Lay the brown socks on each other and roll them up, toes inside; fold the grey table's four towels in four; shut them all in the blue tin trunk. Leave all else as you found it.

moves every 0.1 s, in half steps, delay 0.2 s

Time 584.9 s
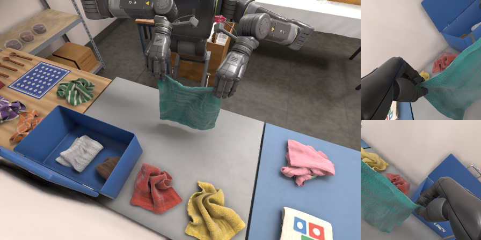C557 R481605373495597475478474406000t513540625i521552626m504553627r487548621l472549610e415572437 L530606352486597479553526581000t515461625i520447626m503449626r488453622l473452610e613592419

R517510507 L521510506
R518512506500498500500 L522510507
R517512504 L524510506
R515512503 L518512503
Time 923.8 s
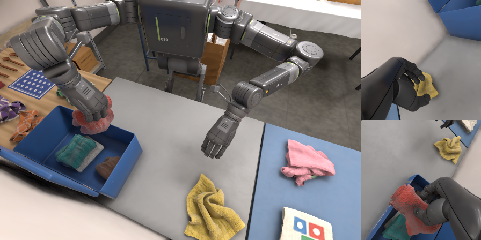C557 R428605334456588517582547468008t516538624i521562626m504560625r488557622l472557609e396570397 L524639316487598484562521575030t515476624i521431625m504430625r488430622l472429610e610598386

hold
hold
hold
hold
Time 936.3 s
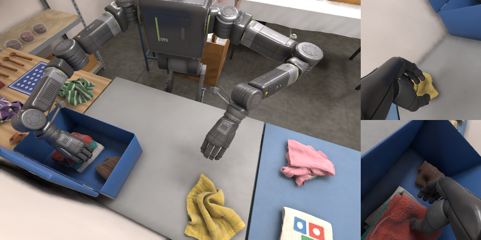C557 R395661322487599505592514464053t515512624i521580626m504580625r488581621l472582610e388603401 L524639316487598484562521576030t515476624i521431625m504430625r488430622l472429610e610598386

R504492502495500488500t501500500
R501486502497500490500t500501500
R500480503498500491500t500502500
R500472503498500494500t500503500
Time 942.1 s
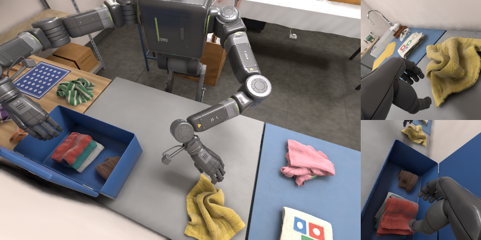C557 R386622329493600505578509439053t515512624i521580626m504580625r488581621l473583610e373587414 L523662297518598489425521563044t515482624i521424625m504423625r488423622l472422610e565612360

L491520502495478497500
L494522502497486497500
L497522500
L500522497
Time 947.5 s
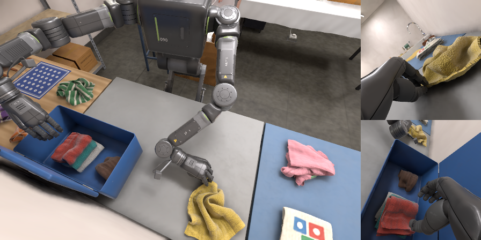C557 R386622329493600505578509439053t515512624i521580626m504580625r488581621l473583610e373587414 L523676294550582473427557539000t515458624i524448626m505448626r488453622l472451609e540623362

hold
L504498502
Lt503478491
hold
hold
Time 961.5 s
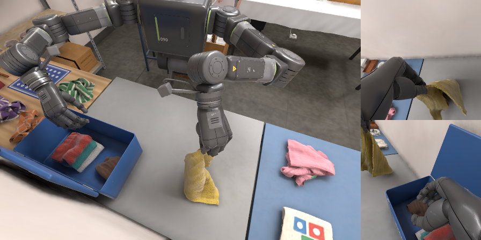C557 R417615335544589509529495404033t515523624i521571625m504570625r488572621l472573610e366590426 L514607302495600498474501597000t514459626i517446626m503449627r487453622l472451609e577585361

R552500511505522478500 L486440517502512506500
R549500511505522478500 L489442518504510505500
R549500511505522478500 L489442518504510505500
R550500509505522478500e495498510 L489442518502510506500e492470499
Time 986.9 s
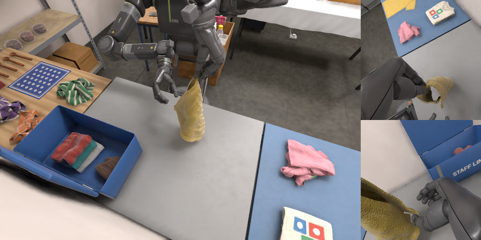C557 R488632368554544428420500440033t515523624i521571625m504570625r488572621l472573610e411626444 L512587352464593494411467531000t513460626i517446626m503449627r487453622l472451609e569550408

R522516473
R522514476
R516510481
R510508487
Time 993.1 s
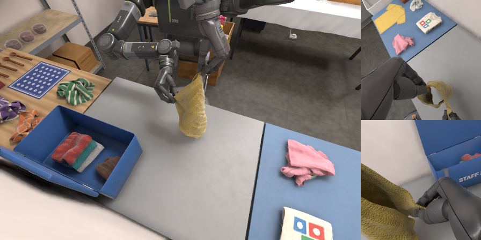C557 R489628366552557436426492433000t514537625i518551626m504551626r488547622l473549609e411617440 L515583355468595496420475555000t513460626i517446626m503449627r487453622l472451609e576548411

R481462524507490518500 L506488516492530494500
R483462523507490518500 L509490516492530494500
R483464523507490518500 L507490518492530494500e527494513
R483464523507490518500 L507492518492530494500
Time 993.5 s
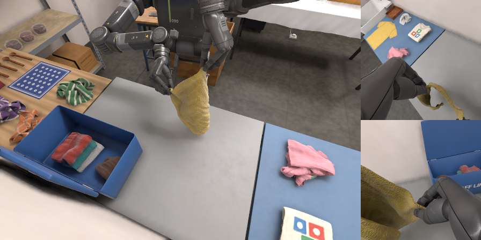C557 R486621371548567443432487428000t514537625i518551626m504551626r488547622l473549609e407610440 L516581358472596497433482572000t514460626i517446626m503449627r487453622l472451609e582548413

R484466524509490519500e483456502 L507494518491530492500
R484470524510490518500e486456502 L506498516491528492500
R486472523509490516500 L506498516492530494500
R483474523507490518500 L504502517492530494500
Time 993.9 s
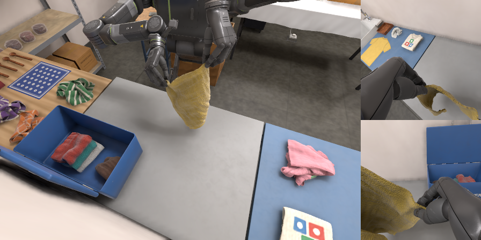C557 R482615375543575450439483422000t514537625i518551626m504551626r488547622l473549609e403601440 L518580361476597497448490585000t514460626i517446626m503449627r487453622l472451609e588548415

R483472523509490519500 L506502519492530494500
R486472523509490519500 L506506519492530494500
R487476522507490518500 L506508519492530494500
R487478522507490518500 L503512519492530494500
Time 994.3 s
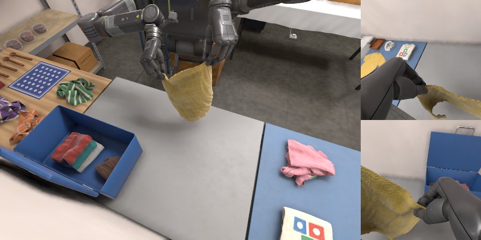C557 R479610380536583458447480417000t514537625i518551626m504551626r488547622l473549609e401595441 L520581364480598496467497594000t514460626i517446626m503449627r487453622l472451609e594550417

R487480522510490518500 L502514517492530494500
R488482523510490518500 L503516519492530494500
R488482523507490518500 L503518519492530494500
R488484523507490518500 L503520519492530494500
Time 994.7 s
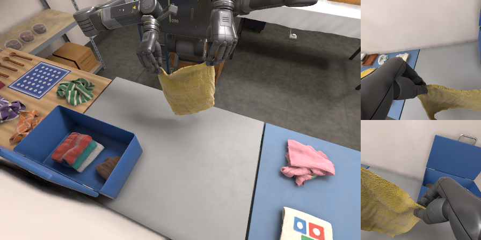C557 R476607384528590465456479413000t514537625i518551626m504551626r488547622l473549609e399589442 L520584367483598494488504599000t514460626i517446626m503449627r487453622l472451609e600554419

R489486520507490518500 L503520519492528494500e525516510
R489488520509490519500 L503522519492528494500e526516512
R490488522509490519500 L501524520492530494500e526518512
R490490522509492519500 L501528520492530494500
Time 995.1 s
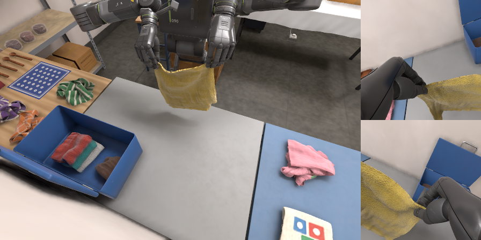C557 R474604389518594471465479409000t514537625i518551626m504550626r488547622l473549609e399585442 L521589371487599492509510599000t514460626i517446626m503449627r487453622l472451609e605558421

R490492522507490518500e497474505 L501528520492530494500
R490492522507490518500 L501528520492530494500
R490490522509490516500 L500528521492530494500
R491492521509492516500 L499530520492528494500
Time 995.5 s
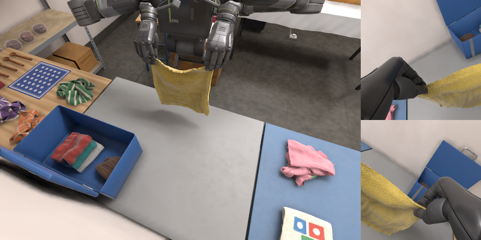C557 R471603393508597477474480406000t514537625i518551626m504550626r488547622l473549609e398580443 L522595374489599489530514594000t515460626i516446626m503449627r487453622l472451609e611563423

R492494518507492515500 L500528518492526494500
R495496515505494512500 L500520513495520497500
R496496511502496509500 L501512510497512497500
R498496507 L498504507499506498500
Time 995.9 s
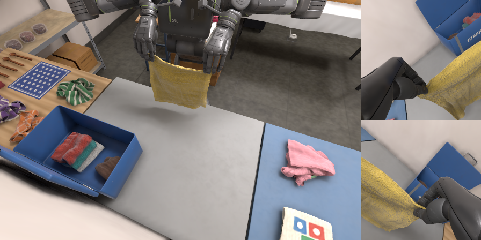C557 R469602396499598482481482404000t514537625i518551626m504550626r488547622l473549609e399577443 L522601377491599486546517587000t515460626i516446626m503450627r487453622l472451609e614566424

R497496503501498502500
R497498503
hold
hold
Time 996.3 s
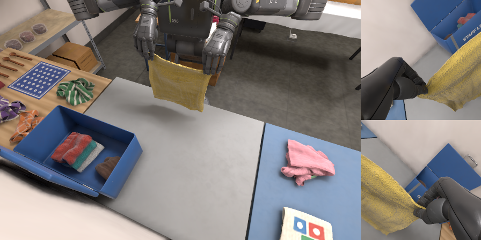C557 R469602397497599483483483403000t515537625i518552626m504550626r488547622l473549609e399576443 L522602378491598485550517585000t515459626i516446626m503450627r487453622l472451609e615568425

hold
hold
hold
hold
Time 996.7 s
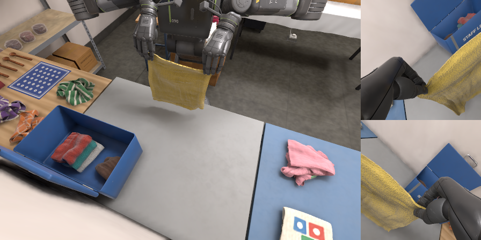C557 R469602397497599483483483403000t515537625i518552626m504550626r488547622l473549609e399576443 L522602378491598485550517585000t515459626i516446626m503450627r487453622l472451609e615568425

hold
hold
hold
hold
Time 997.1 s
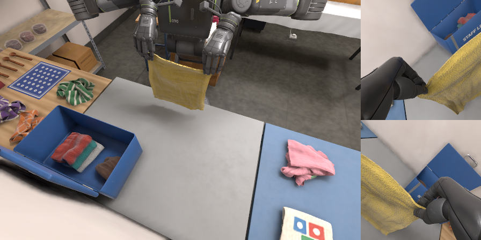C557 R469602397497599483483483403000t515537625i518552626m504550626r488547622l473549609e399576443 L522602378491598485550517585000t515459626i516446626m503450627r487453622l472451609e615568425

hold
hold
L498496504499500498500
hold
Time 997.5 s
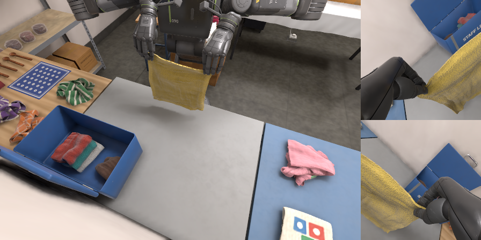C557 R469602397497599483483483403000t515537625i518552626m504550626r488547622l473549609e399576443 L522602378491598485550517585000t515459626i516446626m503450627r487453622l472451609e615568425

hold
L498498501
hold
hold
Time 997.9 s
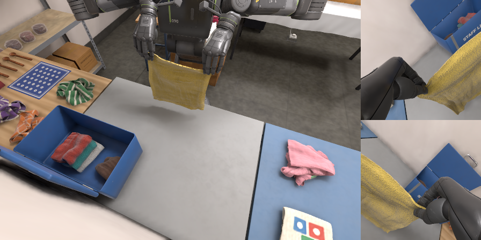C557 R469602397497599483483483403000t515537625i518551626m504550626r488547622l473549609e399576443 L522602378491598485550517585000t515459626i516446626m503450627r487453622l472451609e615568425

hold
hold
hold
hold
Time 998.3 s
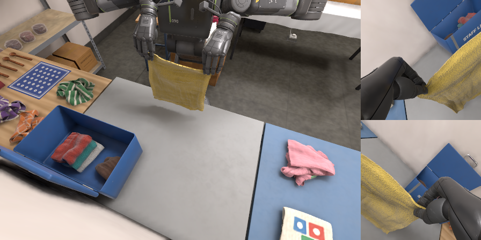C557 R469602397497599483483483403000t515537625i518551626m504550626r488547622l473549609e399576443 L522602377491598485550517585000t515459626i516446626m503450627r487453622l472451609e615568425

hold
hold
hold
hold
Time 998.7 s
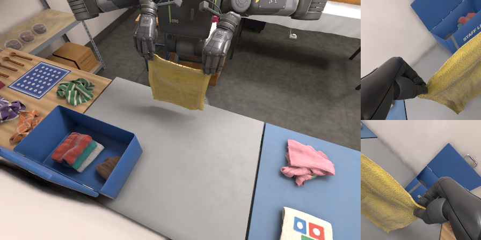C557 R469602397497599483483483403000t515537625i518551626m504550626r488547622l473549609e399576443 L522602377491598485550517585000t515459626i516446626m503450627r487453622l472451609e615568425

hold
hold
hold
hold
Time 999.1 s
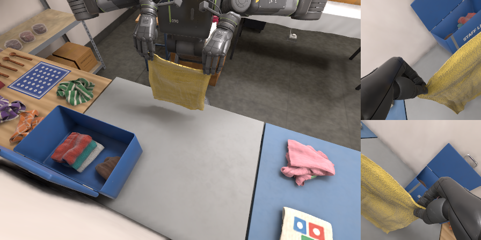C557 R469602397497599483483483403000t515537625i518551626m504550626r488547622l473549609e399576443 L522602377491598485550517585000t515459626i516446626m503450627r487453622l472451609e615568425

hold
hold
hold
hold
R500502503 L498502504
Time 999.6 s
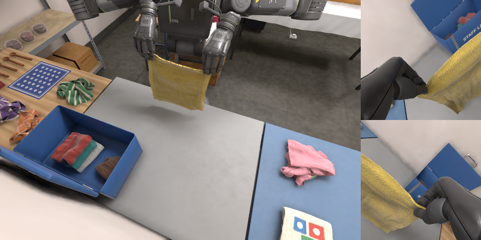C557 R469602397497599483483483403000t515537625i518551626m504550626r488547622l473549609e399576443 L522602377491598485550517585000t515459626i516446626m503450627r487453622l472451609e615568425

R500506503 L498506504
R498514501 L498514501
R498520501 L498522501
R498524501 L498526501
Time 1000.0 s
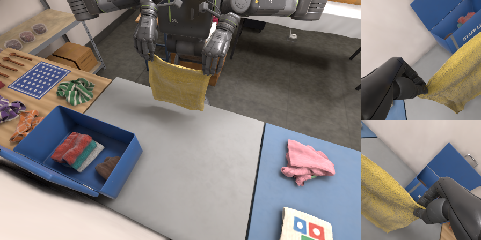C557 R469603397497599483483483403000t515537625i518551626m504550626r488547622l473549609e399577443 L522603378491598485550517585000t515459626i516446626m503450627r487453622l472451609e615568425

R500524500 L497528500
R500526500 L497528500
R499526498 L497528500e500508497
R496526495 L496526495e500504497
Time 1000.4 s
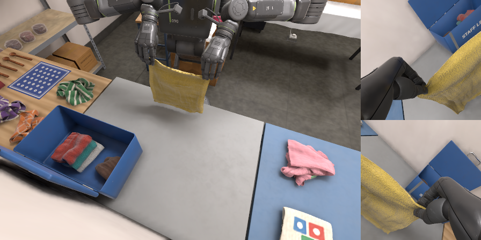C557 R469608396497599483483483403000t515537625i518551626m504550626r488547622l473549609e398579443 L521609377491598485550517585000t515459626i516446626m503450627r487453622l472451609e615570424

R494524490 L492526488
R490520479 L490522479
R488520471 L486520472
R484518466 L485518468
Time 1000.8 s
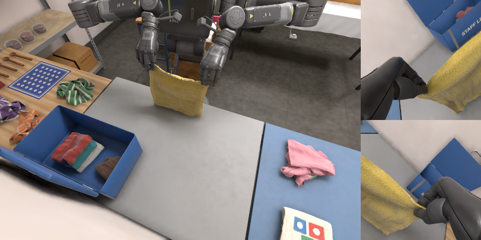C557 R469614394497599483483483403000t515537625i518551626m504550626r488547622l473549609e398583443 L521615375491598485550517585000t515459626i516446626m503450627r487453622l472451609e614572423

R484518466 L484516466
R484518466e497508503 L485518468
R485520468e497508503 L485520468
R485522468e498512501 L487524466
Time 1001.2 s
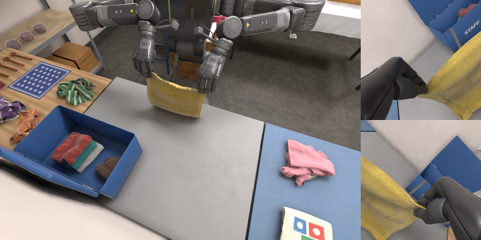C557 R466618387497599483483483403000t515537625i518551626m504550626r488547622l473549609e397586444 L518619368491599485550517585000t515459626i516446626m503450627r487453622l472451609e611573419

R485526468e498516501 L487524466
R485530468 L485528468
R485528468 L485528468
R485530468 L485530468
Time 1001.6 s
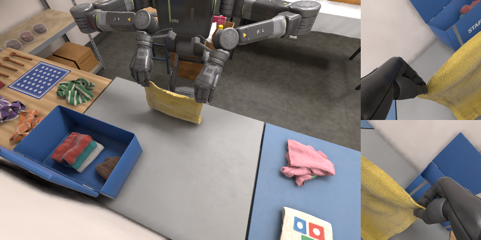C557 R463623380497599483483483403000t515537625i518551626m504550626r488547622l473549609e396588444 L515624361491599485550517585000t515460626i516446626m503450627r487453622l472451609e607575416

R487528466 L485528468
R487530469 L487528469e478510484
R487528469 L488530468e480508486
R488530471 L488530468e476512484
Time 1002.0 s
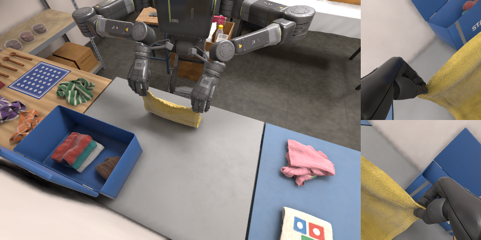C557 R460630372497599483483483403000t515537625i518551626m504550626r488547622l473549609e397593444 L512632353491599485550517585000t515460626i516446626m503450627r487453622l472451609e601578411

R487530469 L487528469e476516484
R487532469 L488530471e477514486
R487532469 L488530471
R488528471 L488528471
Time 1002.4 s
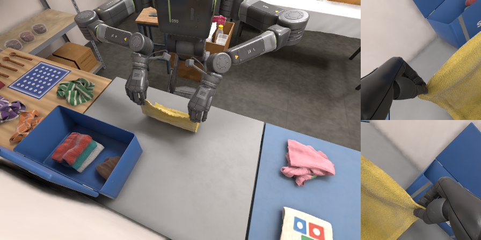C557 R458637365497599484483483403000t515537625i518551626m504550626r488547622l473549609e398597443 L510638346491599485550517585000t515460626i516446626m503450627r487453622l472451609e597581408

R489526475 L488526474
R491518481 L490518479
R494512490 L495510488
R496504495 L497504497
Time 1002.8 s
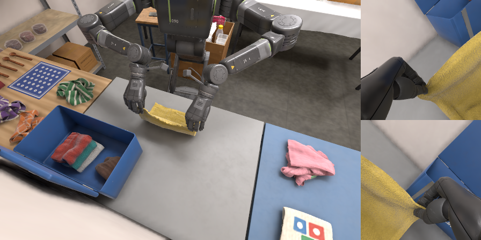C557 R456643359497599484483483403000t515537625i518551626m504550626r488547622l473549609e400599442 L507644340491599485550517585000t515460626i516446626m503450627r487453622l472451609e592583405

hold
hold
hold
hold
hold
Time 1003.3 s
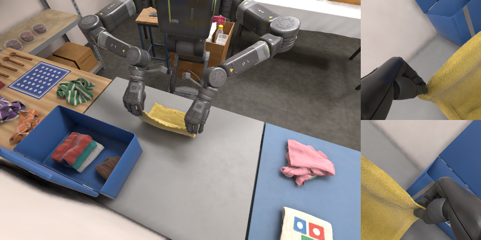C557 R455644358497599483483483403000t515537625i518551626m504550626r488547622l473549609e400600442 L507645340491598485550517585000t515460626i516446626m503450627r487453622l472451609e591584405

hold
R501500507 L501498507
R503502513502500499500e498496501 L502502511502500499500
R504508523504502499500e497496503 L504506520506500498500
R505512530507502499500 L506510529507500496500
R506518534509500498500 L506512534506500495500
R507518536507500499500 L507514536505502496500
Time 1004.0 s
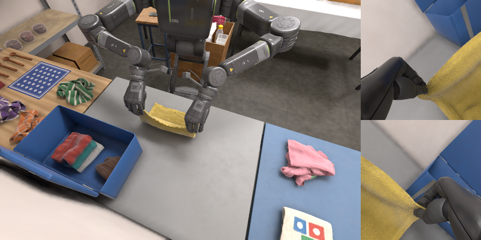C557 R456645361497599484482484403000t515537625i518551626m504550626r488547622l473549609e399599442 L508646342492599487550516585000t515460626i516446626m503450627r487453622l472451609e592584405

R506520537 L509516538502502499500
R509522538496500501500 L509520538497500503500
R509524538490500501500 L509524538491500505500
R507526539486502502500 L510526536488500508500
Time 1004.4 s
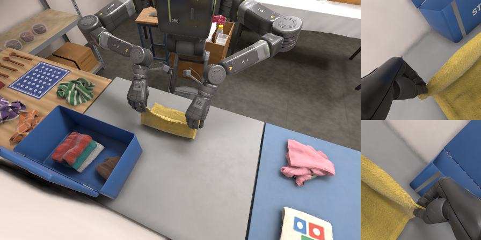C557 R457649368497599489482489402000t515537625i518551626m504550626r488547622l473549609e398601444 L509649348494599490551512585000t515460626i516446626m503450627r487453622l472451609e595585407

R506526537484502503500 L510526536487502509500e531532518
R509528538483500504500 L507526536485502510500e528534518
R509528535483500504500e495524512 L509528535485500507500e526536518
R509528535484500503500e496524511 L509530535485500507500e524540519
